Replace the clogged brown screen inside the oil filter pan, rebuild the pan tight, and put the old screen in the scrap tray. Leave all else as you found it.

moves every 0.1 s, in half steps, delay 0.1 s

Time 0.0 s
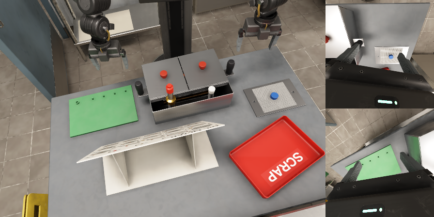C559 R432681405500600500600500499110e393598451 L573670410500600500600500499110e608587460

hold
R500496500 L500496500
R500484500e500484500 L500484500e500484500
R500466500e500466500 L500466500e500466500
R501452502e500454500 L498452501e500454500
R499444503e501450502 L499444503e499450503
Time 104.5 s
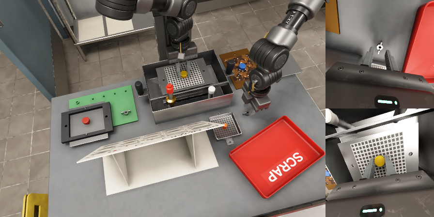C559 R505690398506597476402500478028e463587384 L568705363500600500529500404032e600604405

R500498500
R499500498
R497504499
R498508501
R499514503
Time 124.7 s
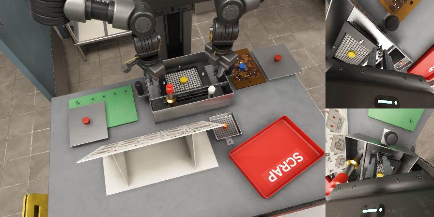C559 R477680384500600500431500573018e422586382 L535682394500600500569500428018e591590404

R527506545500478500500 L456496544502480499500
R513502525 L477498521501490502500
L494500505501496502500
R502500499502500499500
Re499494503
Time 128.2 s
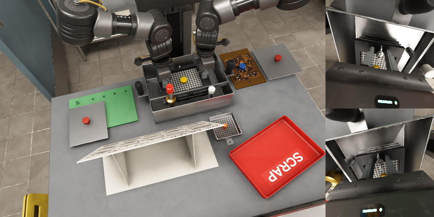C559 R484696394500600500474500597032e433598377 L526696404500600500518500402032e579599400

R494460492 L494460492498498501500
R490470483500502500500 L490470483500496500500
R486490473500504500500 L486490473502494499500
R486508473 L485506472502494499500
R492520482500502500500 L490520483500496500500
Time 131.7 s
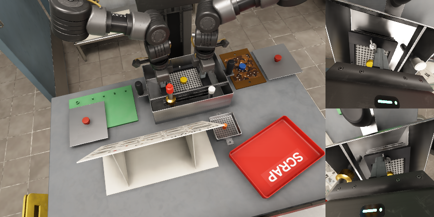C559 R482693389500600500478500598000e429596378 L523693398500600500522500402000e577597400

R505500555 L506500557
R533500544 L533500544
R551500525 L552500523
R555500495e548496500 L556502492
R544500467 L546502466
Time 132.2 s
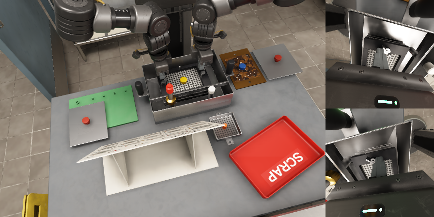C559 R484693399500600500478500598000e435596378 L525693409500600499522499402000e579597400

R519500450 L519500450
R491500447 L490500445
R463502457 L463500457
R450502477 L449500479
R461500491 L462500493
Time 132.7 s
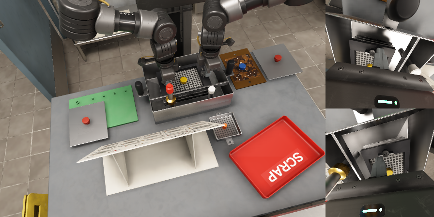C559 R487693389500600500478500597000e434596378 L528693399500600500522500402000e582598401

L482500499
L498500501e496494500
hold
hold
R483500521 L485500520
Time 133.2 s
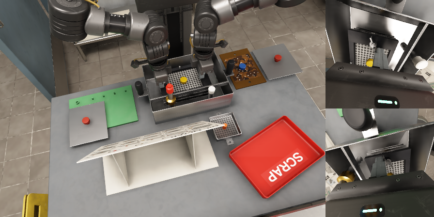C559 R482693388500600500478500597000e429596378 L523693397500600500522500402000e578597400

R472500539 L472500539
R485500553 L485500553
R506500557e532496499 L506498557
R536500541e552492498 L536498541
R556498516e556498499 L554500517
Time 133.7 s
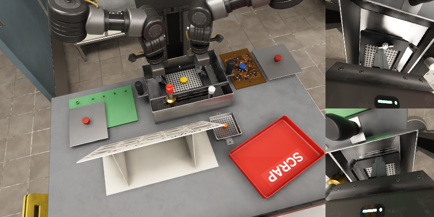C559 R479694397500600499478501598000e430596378 L521693406500600499522499402000e575598399

R556498488e541502499 L556502488
R540500462e520502500 L542502461
R512502449 L511502447
R487502447 L486500445
R473500460 L473500460
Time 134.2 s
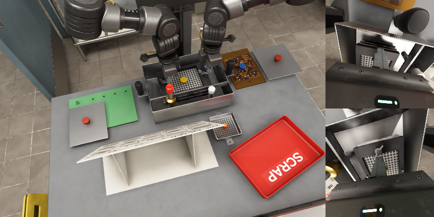C559 R490693394499600500478500597000e438596378 L531694403500600500522500402000e585598401

R470498478 L471498480
R485488496 L487488495
R500478504500498500532 L502478504500498500532
R506480508500492500500 L506478508500492500500
R503488507500484500500 L501488508500484500500e499486503
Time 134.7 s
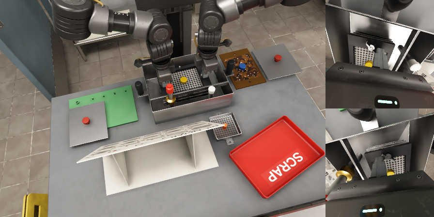C559 R485691388500600500477500597000e432594378 L527691397500600500523500403003e582597401

R499496512500474500500 L496496511500474500500
R494498516500466500500 L494498516500466500500
R493498519500462500500 L493498519500462500500
R495498518500464500500 L495498518500464500500
R496498515500472500500e503490503 L497500517500472500500
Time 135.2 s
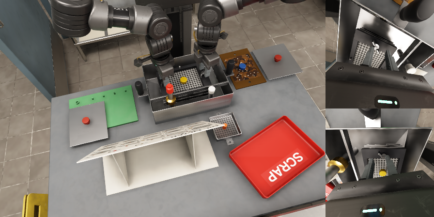C559 R485690392500600500454500589032e432593379 L526690401500600500546500411032e581595401

R498498510500474500500 L497500512500474500500
R498500505500460500500 L498500505501460502500
R499500503500444500500 L498500501501444502500
R498500501500434500500 L500500500500434500500
R500500500500436500500 L500500500500436500500e496502500
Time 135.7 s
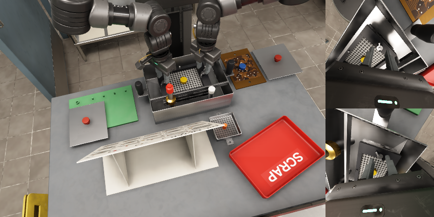C559 R484689394500600500425500566032e433591379 L525690403499600500575500434032e582597400

R500500500500462500500 L500500500500460500500
R500500500500486500500
hold
hold
R500506500500508500500
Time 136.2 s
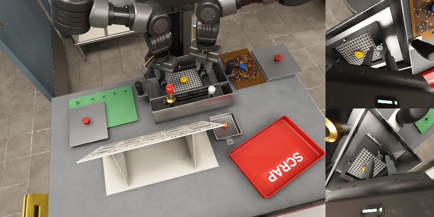C559 R484690394500600500408500540032e433591379 L525690403500600500592500460032e581597400

R499512503500512500500 L501502502
R499518503500512500500 L499514503500504500500
R500522500500510500500 L498530501500506500500
R500526500 L500534500
R500526500 L502528499
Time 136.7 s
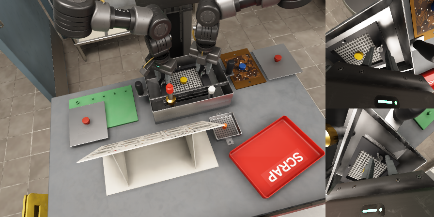C559 R484693394500600500412500548032e433594378 L525693404500600500591500457032e581600400

R500516500 L500514500
hold
L501500502
R500498500500500500468 L501500502500500500468
hold
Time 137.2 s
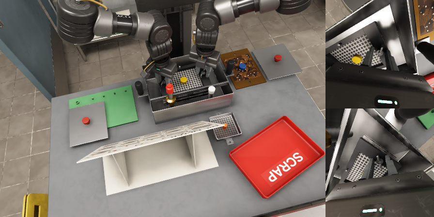C559 R484697394500600500412500548032e434598378 L525696403500600500590500457032e581603399

R500500500
hold
R500500500500506500500 L500500500500506500500
R500500500500536500500e503496501 L500500500500536500500
R500500500500570500500 L500500500500568500500
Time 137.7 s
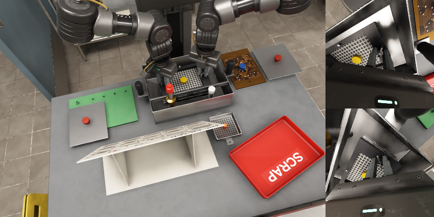C559 R484697394500600500413500549018e433598378 L525697404500600500590500456018e581603399

R500500500500586500500 L500500500500586500500
R500500500500586500500 L500500500500588500500e492486501
R500500500500586500500 L500500500500586500500
R500500500500588500500e500502500 L500500500500588500500
R500500500500588500500 L500500500500590500500
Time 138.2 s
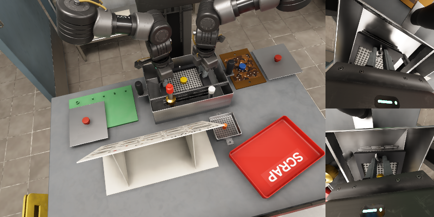C559 R484697394500600500467500595017e433599377 L526697403500600500539500408018e580601400

R501500502500582500500 L500500500498580501500
R500500500500554500500 L500500500498552501500
hold
hold
hold
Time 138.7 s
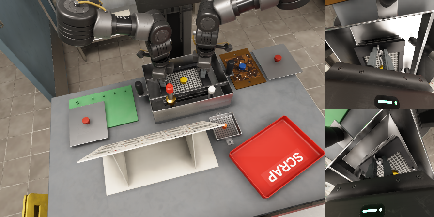C559 R484697394500600500521500598017e433600377 L525697403500600500484500401017e580599400

R500500500500502500515 L500500500500502500515
hold
hold
hold
hold
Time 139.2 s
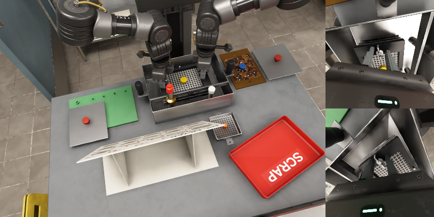C559 R484697394500600500522500598032e432600377 L525697403500600500484500401032e580599400

hold
R501488502 L500486500
R501468502 L500462500
R495442498 L512440492500498500500e517446514
R484418494500498500500 L533426476500492500500
R465414485500494500516 L556436455500486500500
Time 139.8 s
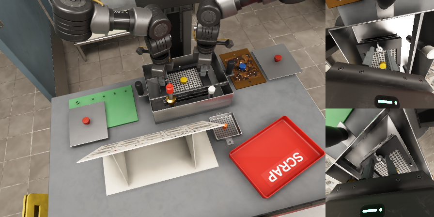C559 R484690394500600500522500597032e431594378 L526690403500600500484500401032e581593401

R442430474501490502500e425442528 L571466435500484500500
R422454463501488502500e410462530 L574490416502482499500
R410476457500486500500e401486529 L565504407502480499500
R403494456500486500500e403504528 L549512399499480498500
R404508458500484500500e408514529 L531516394499480498500
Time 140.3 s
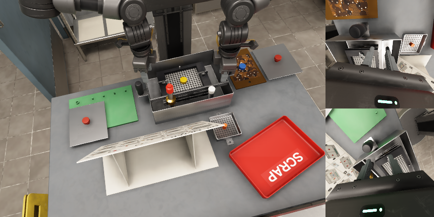C559 R467674386500600500513500599048e410582385 L544681384499600501499501400032e595588406

R404516458500484500500e417518531 L514520390499480498500
R406522457501486502500e425524529 L497532392497480499500
R408526456501486502500e432528529 L483550400497482499500
R408528456498486501500e437528531 L475570415497486499500
R409528458498486501500e442526531 L475576441497490499500
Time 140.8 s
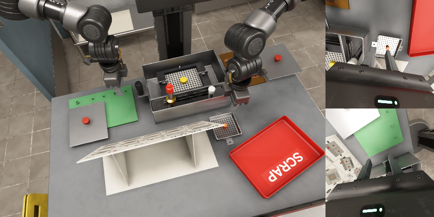C559 R442678375500600501499499600048e388588393 L547688357500600501517501402032e583596401

R408528461500486500500e450526529 L483570468
R409528460498484501500e457526526 L492550488498498501500
R411528459498484501500e461520526 L497526499
R411534459498486501500
R417544463498488501500 L498500501
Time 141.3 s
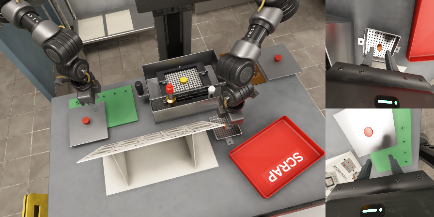C559 R417686364501600500485500599048e375595401 L543703348499600500522500402032e572609398

R434550471498490501500
R460550481498494501500
R487536491
R499516498499498503500
hold
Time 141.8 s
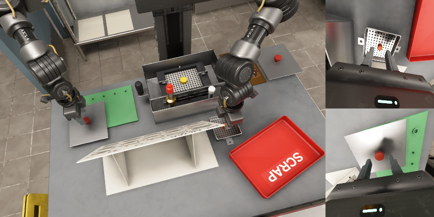C559 R402698357501600500478500598048e372602403 L543703348500600500522500402032e572609398

R501498502500500500500
hold
R500500500
L500512500
L500530500
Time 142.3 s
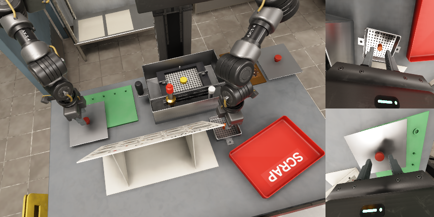C559 R402699357500600500478500598048e372602402 L543703348500600500522500402032e572609398

L498540501
L498538501
L500526500
L500512500
hold
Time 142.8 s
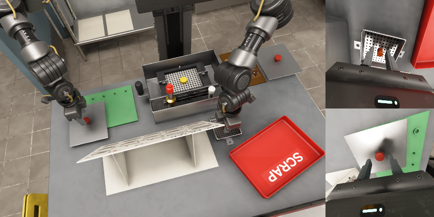C559 R403699357500600500478500598048e372602402 L543711348499600500522500402032e570615398

hold
L500498500500500500468
hold
hold
hold
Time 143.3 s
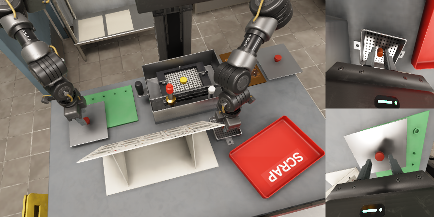C559 R403699357500600500478500598048e372602402 L543712348499600500522500402017e570616398

hold
hold
L503488501
L501466502
L500438500
L500410500
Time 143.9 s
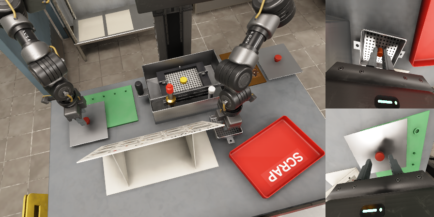C559 R403699357500600500478500598048e372602402 L543707348499600500522500402015e571613398

L501392502e505422506
L499390503e502420510
L494390507
L486396517
L474408536
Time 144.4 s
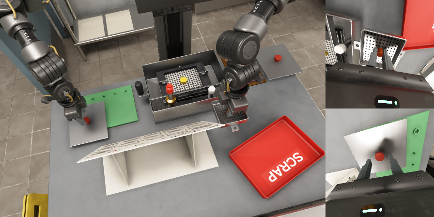C559 R403699357500600500478500598048e372602402 L542679349499600500522500402015e573595400

L458428557e505430522
L445460573e504446518
L439490583
L436512586
L436520586
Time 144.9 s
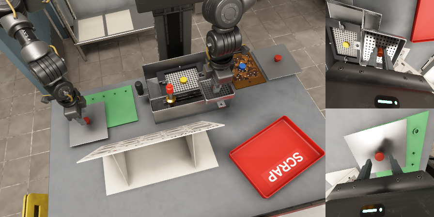C559 R403699357500600500478500598048e372602402 L529667366500600499522499402015e575581404

L436522586
L434520587e469508494
L434520587e460508494
L436524586e455512494
L445540573
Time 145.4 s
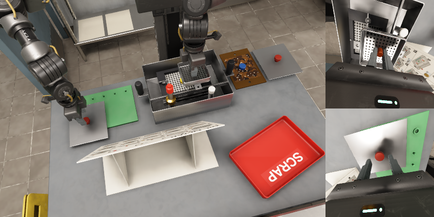C559 R403699357500600500478500598048e372602402 L512673389500600500522500402015e569583403

L460566553
L478574530
L491566513
L499542503
L501518502
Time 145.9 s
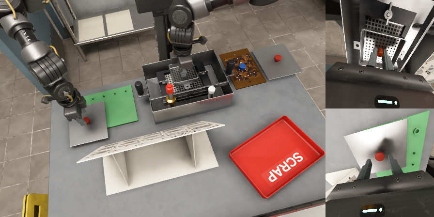C559 R403699357500600500478500598048e372602402 L504690399500600500522500402015e560595399

hold
hold
hold
hold
L504502498500498500500
L503506497
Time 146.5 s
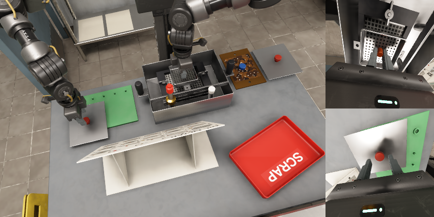C559 R403699357500600500478500598048e372602402 L504691399500600500522500402015e560597399

L501512497500498500500
L500514500
L501516502
L501516502
L500510500
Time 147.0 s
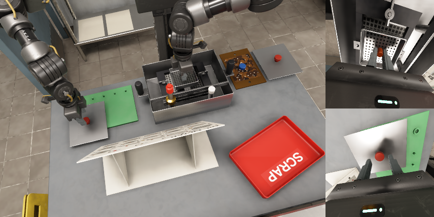C559 R403699357500600500478500598048e372602402 L504695399500600500523500403015e560599399

L502502499
hold
hold
L500502500500500500517
hold
hold
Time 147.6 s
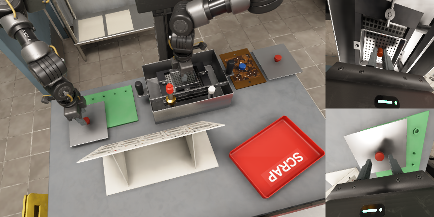C559 R403699357500600500478500598048e372602402 L505695398500600500523500403016e560600398

hold
L500496500
L500478500
L503454501
L512428503e518440511
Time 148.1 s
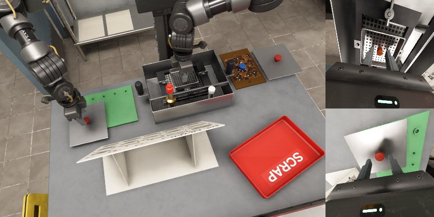C559 R403699357500600500478500598048e372602402 L504693398500600500523500403032e560599399

L526414508500500500516
L553424515
L579446524
L596466527
L603482528
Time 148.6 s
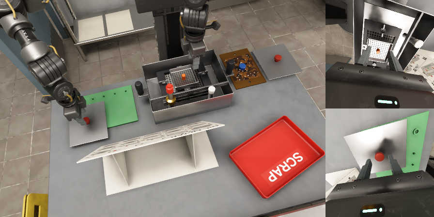C559 R403699357500600500478500598048e372602402 L517675402499600500523500403048e572585402

L604494530e597488526
L604500530
L604504530
L604508532e591484546
L604510530e587482553
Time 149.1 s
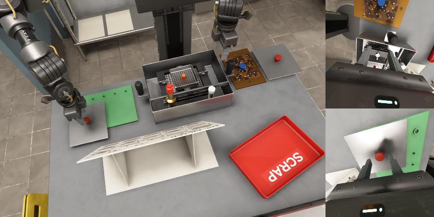C559 R403699357500600500478500598048e372602402 L545674410499600500523500403048e600583410

L602512531e591500555
L599514530
L601516529
L604520530
L602522531499502498500
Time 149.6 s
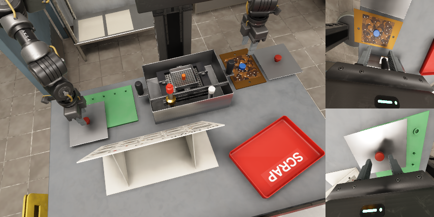C559 R403699357500600500478500598048e372602402 L572677418499600500523500403048e625584426

L599526530
L598528528e574536591
L596536527
L590542525
L583558524
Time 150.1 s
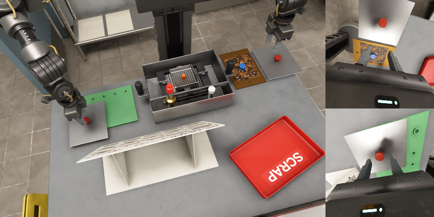C559 R403699357500600500478500598048e372602402 L598686425499600500522500403048e647594450

L571566521
L548562513
L522550505
L507528501
L500510500
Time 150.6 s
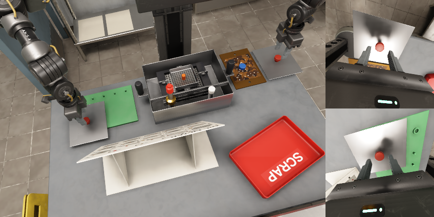C559 R403699357500600500478500598048e372602402 L612701429500600500522500403048e655607464

hold
hold
R502518499 L500518500
R502538499 L500536500
R502542499e500532496 L500540500
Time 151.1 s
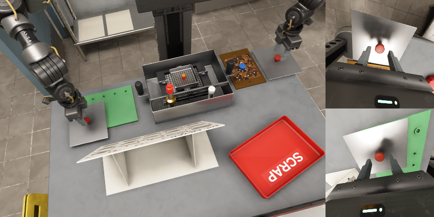C559 R403701357500600500478500598048e372603402 L612704430500600500522500403048e655608464

R499534498e496538500 L499532498
R498520501 L500518500500500500500
L499506503
hold
R501500502500500500460 L500500500500500500460
